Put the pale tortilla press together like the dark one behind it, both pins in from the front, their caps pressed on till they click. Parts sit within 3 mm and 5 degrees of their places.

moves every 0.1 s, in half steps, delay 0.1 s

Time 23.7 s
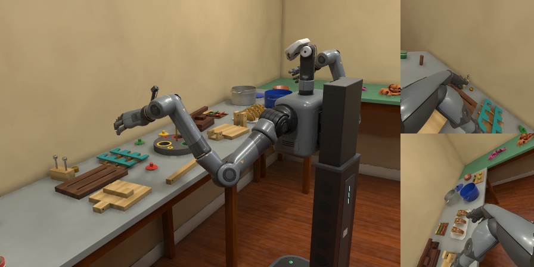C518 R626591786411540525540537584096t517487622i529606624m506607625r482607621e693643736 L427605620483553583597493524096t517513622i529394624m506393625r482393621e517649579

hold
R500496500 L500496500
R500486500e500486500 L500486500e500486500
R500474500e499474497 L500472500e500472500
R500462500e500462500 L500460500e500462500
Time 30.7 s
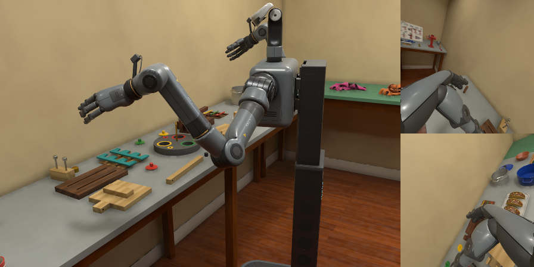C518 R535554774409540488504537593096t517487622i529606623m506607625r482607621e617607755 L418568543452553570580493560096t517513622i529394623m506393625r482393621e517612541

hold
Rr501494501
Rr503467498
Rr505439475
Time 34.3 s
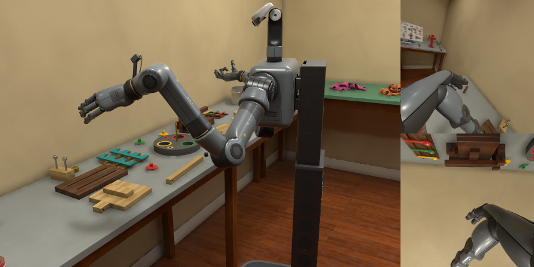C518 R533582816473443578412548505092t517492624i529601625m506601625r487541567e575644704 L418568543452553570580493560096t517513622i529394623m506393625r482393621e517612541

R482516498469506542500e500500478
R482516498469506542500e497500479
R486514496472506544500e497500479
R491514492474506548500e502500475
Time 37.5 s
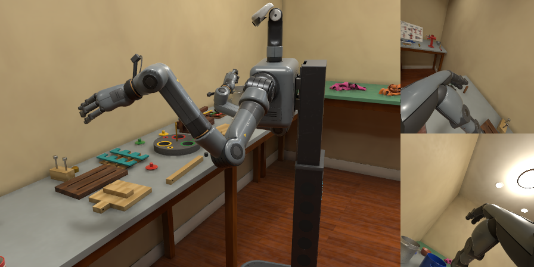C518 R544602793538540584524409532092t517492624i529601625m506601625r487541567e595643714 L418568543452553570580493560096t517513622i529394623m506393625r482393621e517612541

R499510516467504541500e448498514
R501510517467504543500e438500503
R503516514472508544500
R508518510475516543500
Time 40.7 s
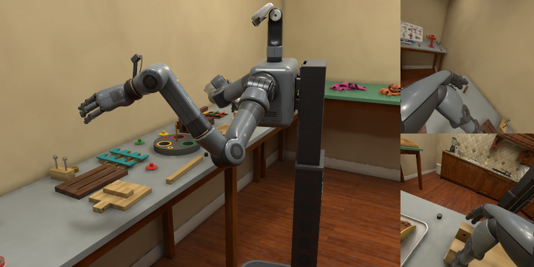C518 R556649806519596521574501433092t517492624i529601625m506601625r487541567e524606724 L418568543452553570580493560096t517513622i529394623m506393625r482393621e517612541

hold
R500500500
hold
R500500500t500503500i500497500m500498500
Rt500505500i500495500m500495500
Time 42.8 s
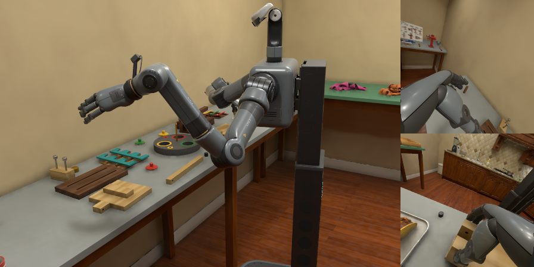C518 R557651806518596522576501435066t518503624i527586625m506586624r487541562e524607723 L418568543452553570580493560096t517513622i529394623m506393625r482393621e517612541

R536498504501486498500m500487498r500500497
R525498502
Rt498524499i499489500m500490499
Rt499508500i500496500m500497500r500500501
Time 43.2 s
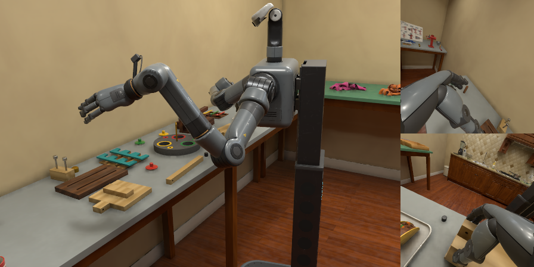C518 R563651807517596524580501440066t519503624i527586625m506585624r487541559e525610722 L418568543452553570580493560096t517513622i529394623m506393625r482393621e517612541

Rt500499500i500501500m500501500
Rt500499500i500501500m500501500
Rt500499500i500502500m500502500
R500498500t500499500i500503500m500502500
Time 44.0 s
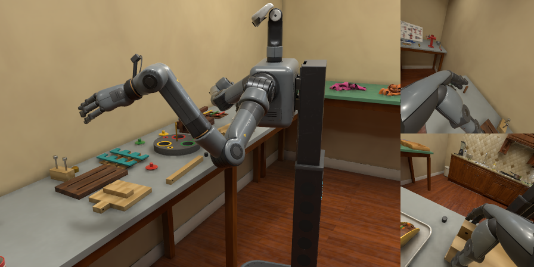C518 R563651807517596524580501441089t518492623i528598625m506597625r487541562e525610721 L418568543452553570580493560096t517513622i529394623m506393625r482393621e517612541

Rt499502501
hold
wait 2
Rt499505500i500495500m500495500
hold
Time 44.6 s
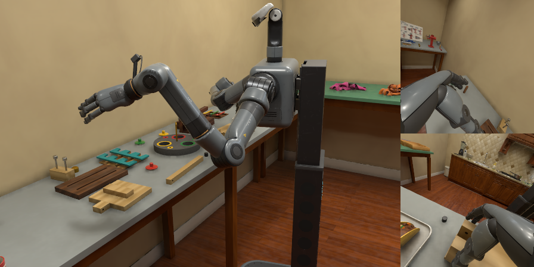C518 R563651807517596524581501441091t517493624i528600625m506601625r487541566e525610721 L418568543452553570580493560096t517513622i529394623m506393625r482393621e517612541

Rt500504500i500496500m500495500
Rt500504500i500496500m500495500
Rt500504500i500495500m500495500
Rt500504500m500495500
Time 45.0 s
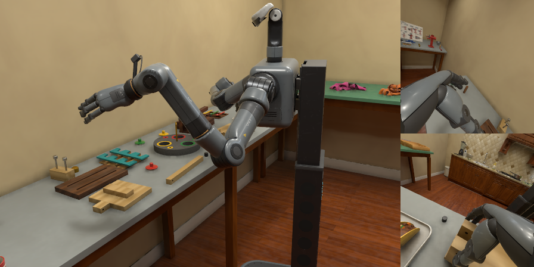C518 R563651807517596524581501441078t517499624i528594625m506594625r487541566e525610721 L418568543452553570580493560096t517513622i529394623m506393625r482393621e517612541

Rt500504500i500496500m500495500
Rt500499500i500495500m500495500
Rm500495500
Ri500501500m500495500
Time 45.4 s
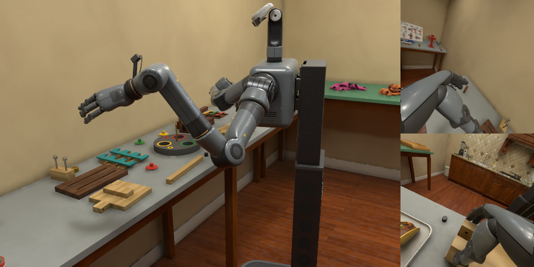C518 R563651807517596524581501441071t517501624i527588625m506588625r487541566e525610721 L418568543452553570580493560096t517513622i529394623m506393625r482393621e517612541

Ri500501500m500499500
Rt500511500i500495500m500496499r500500499
Rt501523500i499489500m500491499r500500497
Rt501531498i499485499m500486497
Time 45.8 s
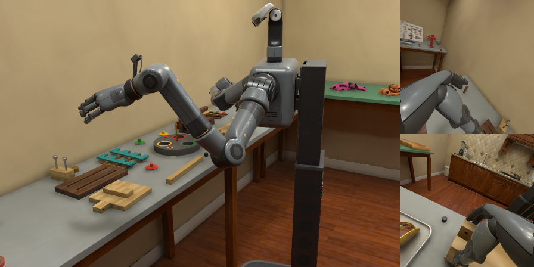C518 R563651807517596524581501441069t517502624i527587625m506586624r487541566e525610721 L418568543452553570580493560096t517513622i529394623m506393625r482393621e517612541

R500500500500496500500r500500497
R497498501500490500500t502530498i499484499m500484497r500500497
R495498504500486500500
R495498504500486500500t500530497r500500497
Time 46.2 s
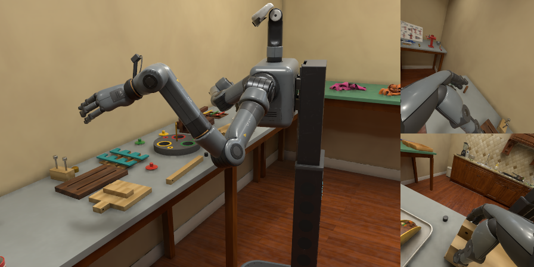C518 R562651807515596524583501444066t518503624i527586625m506585624r487541562e525610721 L418568543452553570580493560096t517513622i529394623m506393625r482393621e517612541

R496498502500488500500
Rr500501497
Rt499515500i499492500m500493499r500500499
Rt499500500i500501500m500500501r500500502
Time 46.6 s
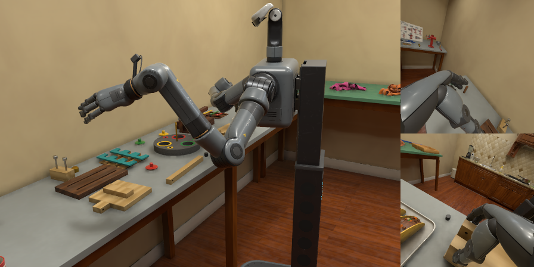C518 R562651808514596525586501449066t519503624i527586625m506584624r487541558e525611719 L418568543452553570580493560096t517513622i529394623m506393625r482393621e517612541

Rt500499500m500501500
Rt500499500i500502500m500502500
Rt500499500i500502500m500502499
Rt500498500i500503500m500503500
Rt499492500i501510500m500512500r500499502
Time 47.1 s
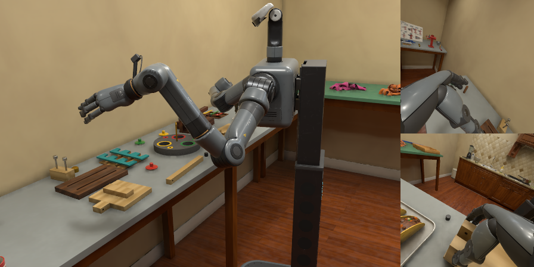C518 R562651808514596525586501449072t519500624i527588625m506587624r487541561e525611719 L418568543452553570580493560096t517513622i529394623m506393625r482393621e517612541

Rt499491499i501511500m500514500r500499504
Rt499494499i501509500r500500504
Rt499500500r500500503
Rm500501500r500500502
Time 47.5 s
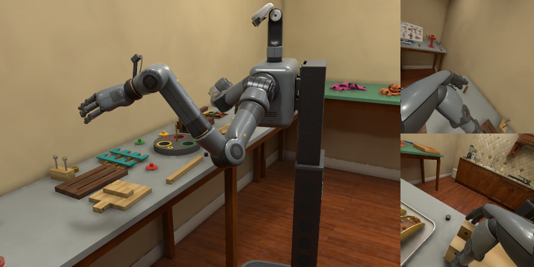C518 R562651808514596525586501450093t518491623i528600625m506600624r487540564e525611719 L418568543452553570580493560096t517513622i529394623m506393625r482393621e517612541

hold
Rr500500501
hold
hold
R500482500
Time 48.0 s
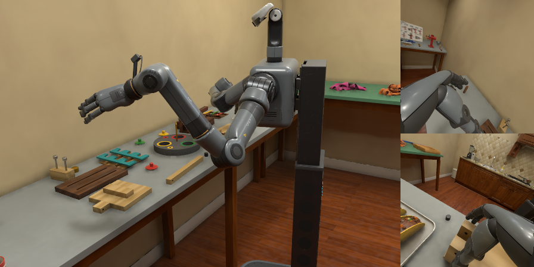C518 R562651807514596525586501450092t517492624i529601625m506601624r487540566e525611719 L418568543452553570580493560096t517513622i529394623m506393625r482393621e517612541

R500462500
R502448501
R502446501e488478507
R502450501
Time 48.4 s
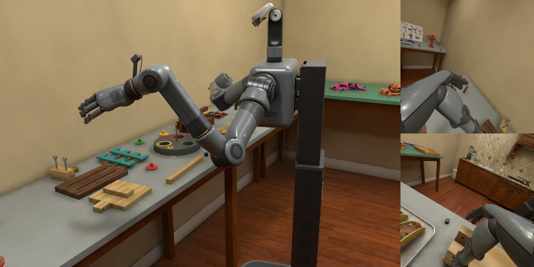C518 R562643808514596525586501450092t517492624i529601625m506601624r487540566e524609719 L418568543452553570580493560096t517513622i529394623m506393625r482393621e517612541

R500460500
R500480500
R500494500
hold
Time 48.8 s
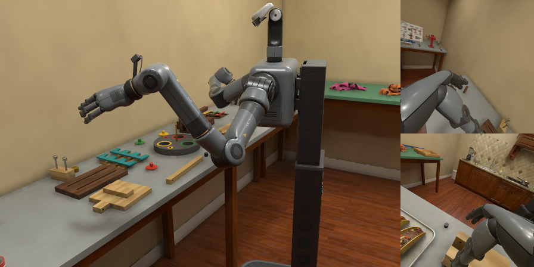C518 R562636808514596525586501450092t517492624i529601625m506601624r487540566e522606720 L418568543452553570580493560096t517513622i529394623m506393625r482393621e517612541

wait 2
Lr501508501
Lr503537497
Lr505562472
Lr504555453
Lr502529451
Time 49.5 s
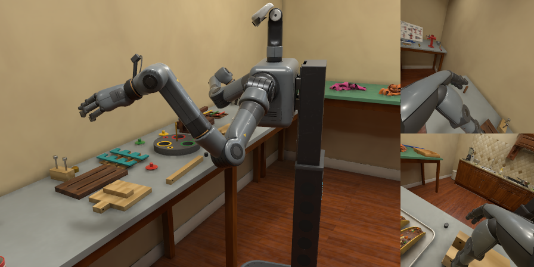C518 R562636807514596525586501450092t517492624i529601625m506601624r487540566e522606720 L418568543452553570580493560096t517513622i529394623m506393625r485431616e517612541

hold
Lr500500490
Lr500500497
L500506504496506500500t500495502i499505501m500506500
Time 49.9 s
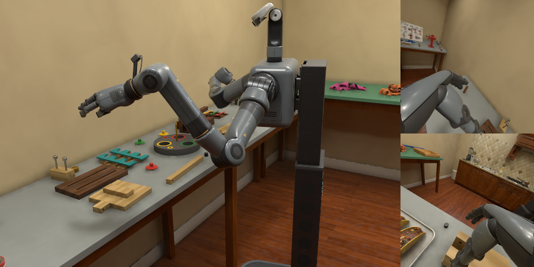C518 R562636807514596525586501450092t517492624i529601625m506601624r487540566e522606720 L418568543452553570580493560096t517513622i529394623m506393625r487460568e517612541

L498516511486514500500t500489502i499511501m500511500
L495526518474524500500t500489502i499511501m500512500
L492534523467532500500t500489500i499512500m500512500
L492540528464536501500t500490500i500505500m500510500
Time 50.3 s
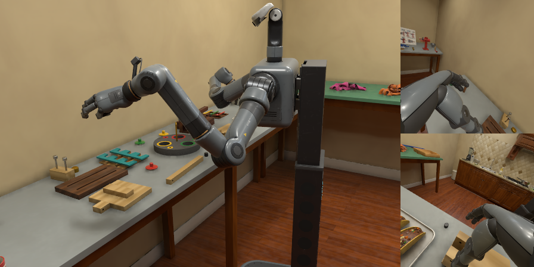C518 R562636807514596525586501450092t517492624i529601625m506601624r487540566e522606720 L418571545459560568585499552084t517504624i528404625m506403625r487460567e518611540

L493540529462538500500t500496500i500504500m500505500
L493538529462538500500t500496500i500503500m500503500
L493538529464540501500t500492500i500505500m500503500r500499499
L495540530466540502500t500499500i500501500m500501500
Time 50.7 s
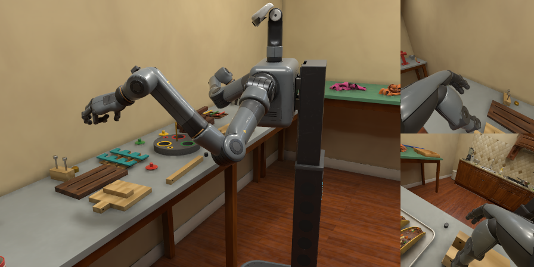C518 R562636807514596525586501450092t517492624i529601625m506601624r487540566e522606720 L416581551477578558596510525068t517496624i527411625m506411625r487460567e517608538

L495540530466542504500t500496500i500503500m500504500r500500499
L493540529467542503500t500502500i500499500m500499500
L495540530469544504500m500499500
L495542530471544505500i500499500r500500501
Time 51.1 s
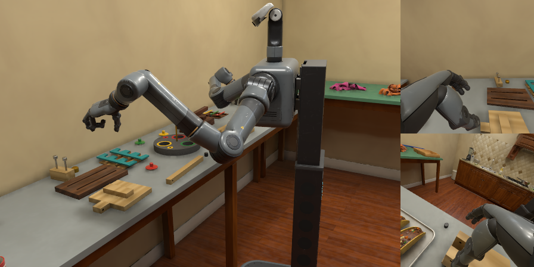C518 R562636807514596525586501450092t517492624i529601625m506601624r487540566e522606720 L416590557491591541599514491061t517492624i527414625m506415625r487460566e515604538

L495542530471544505500
L495542530473546504500
L497542531475548505500
L497544531477548506500
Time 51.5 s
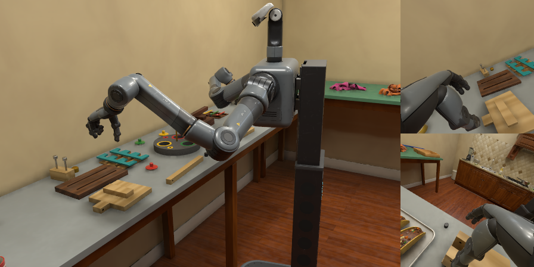C518 R562636808514596525586501450092t517492624i529601625m506601624r487540566e522606720 L415600563499598522589511456064t517493624i527413625m506413625r487460567e512602538

L497544531478548508500
L497544531480548509500
L497546531483550508500
L498548529485552509500
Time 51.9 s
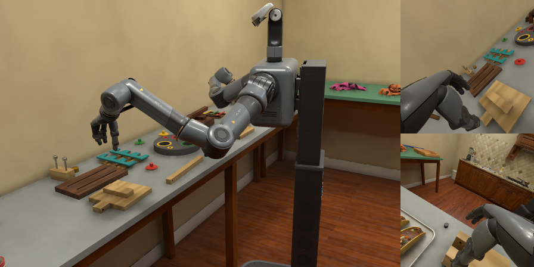C518 R562636807514596525586501450092t517492624i529601625m506601624r487540566e522606720 L414609569498600506567505426064t517493624i527413625m506413625r487460567e509601540

L499548531488552511500
L498548532491550511500
L497548531491550511500
L497550531494552513500
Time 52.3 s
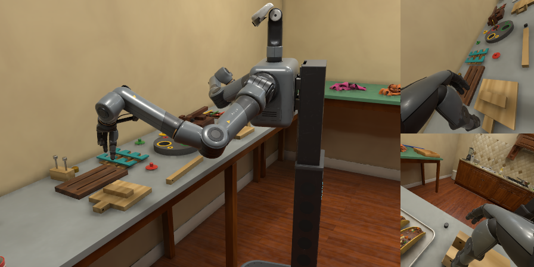C518 R562636807514596525586501450092t517492624i529601625m506601624r487540566e522606720 L413620575492600498533501406064t517493624i527413625m506413625r487460567e505602544

L499552531497552512500
L499554531499552513500
L499554531500552514500
L498556532504550517500
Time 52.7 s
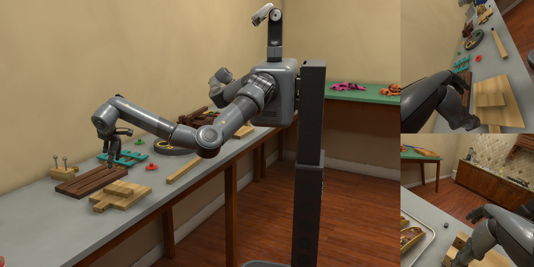C518 R562636808514596525586501450092t517492624i529601625m506601624r487540566e522606720 L412631582482598500495499400064t517493624i527413625m506413625r487460567e501604549

L497558534506550516500
L498552529507546514500
L498540522506536513500
L499526513503522509500
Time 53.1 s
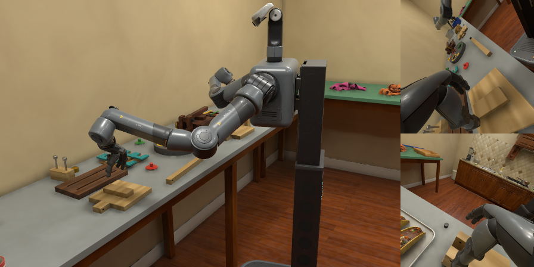C518 R562636808514596525586501450092t517492624i529601625m506601624r487540566e522606720 L411643589473595513459500409064t517493624i527413625m506413625r487460567e498606555

hold
hold
L500498500500500500500
L500500500
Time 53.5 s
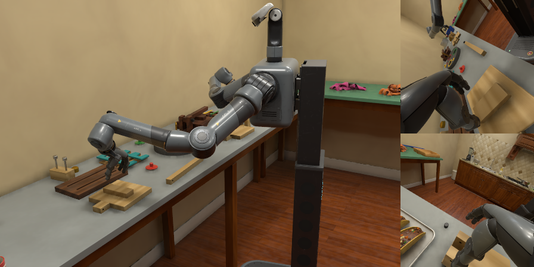C518 R562636808514596525586501450092t517492624i529601625m506601624r487540566e522606720 L411647591470594517450500413064t517493624i527413625m506413625r487460567e497607557

hold
L507512497
L516532494500498500500
L517552492
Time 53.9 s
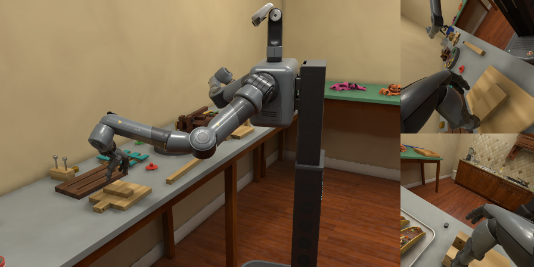C518 R562636808514596525586501450092t517492624i529601625m506601624r487540566e522606720 L412648591470594517450500413064t517493624i527413625m506413625r487460567e497607556

L508564495501498498500
L500562500
L497548505
L498530503
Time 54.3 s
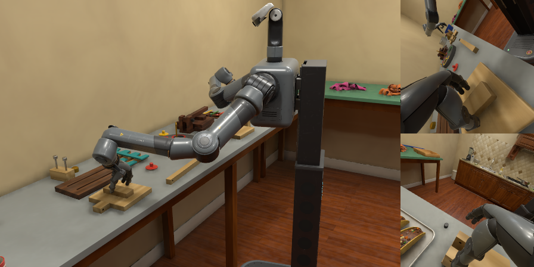C518 R562636807514596525586501450092t517492624i529601625m506601624r487540566e522606720 L413661590471594517451501413064t517493624i527413625m506413625r487460567e499611557

hold
hold
hold
hold
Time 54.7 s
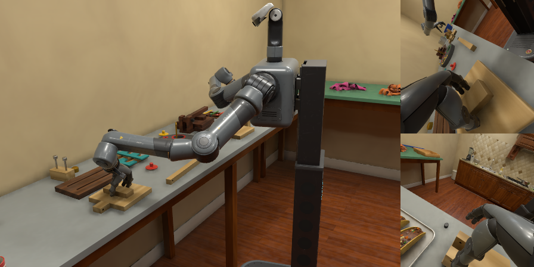C518 R562636807514596525586501450092t517492624i529601625m506601624r487540566e522606720 L413664591471594517451501413064t517493624i527413625m506413625r487460567e499612559

L498500499
L498498499t500499500i500502500m500503500
L498498499499500502500t500496500i500505500m500505500
Lm500505500
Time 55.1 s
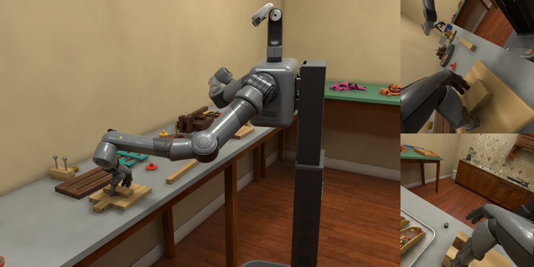C518 R562636808514596525586501450092t517492624i529601625m506601624r487540566e522606720 L413664591471594517451501413062t517493624i527414625m506414625r487460567e499612559

Li500505500m500505500
Lt500497500i500505500m500505500
Lt500497500i500505500m500505500
Lt500497500i500505500m500505500
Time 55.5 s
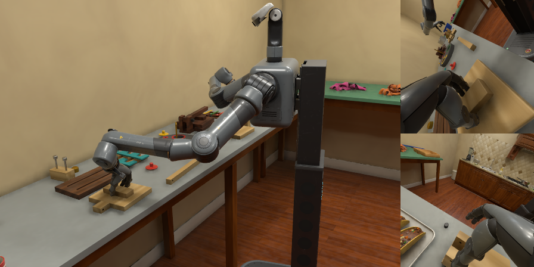C518 R562636808514596525586501450092t517492624i529601625m506601624r487540566e522606720 L413664591470594517451500413052t517489624i527420625m506420625r487460567e499612559

Lt500496500i500505500m500505500
Lt500496500i500505500m500505500
Lt500496500i499505500m500505500
Lt500495500i500500499m500500499
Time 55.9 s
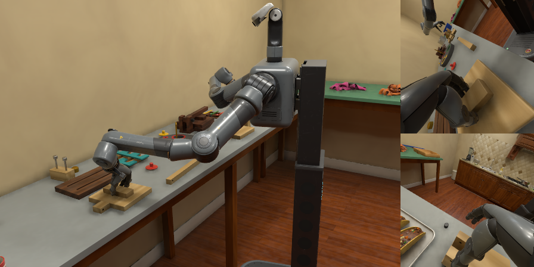C518 R562636808514596525586501450092t517492624i529601625m506601624r487540566e522606720 L413663591470594517451500413043t517485624i526426625m506426625r487460567e499612559

Lt501485498i499507499m500507498r500500498
Lt502470492i499515496m500514495r500500497
Lt504460486i498522495m500521493
Li498521494r500500497
Lt504460486i498523494m500522492r500500497
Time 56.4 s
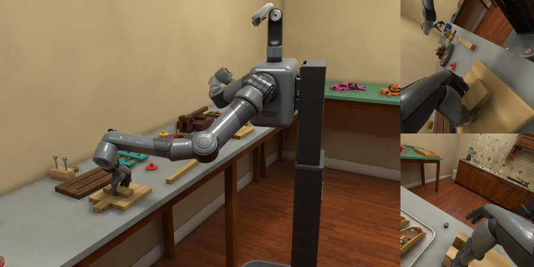C518 R562636807514596525586501450092t517492624i529601625m506601624r487540566e522606720 L413664591470594517451500413039t517481624i526426625m506426624r487460564e499612559

Lr500500497
Lr500500497
hold
R500498500 L500496500t504460485r500500497
R500486500 L501476503
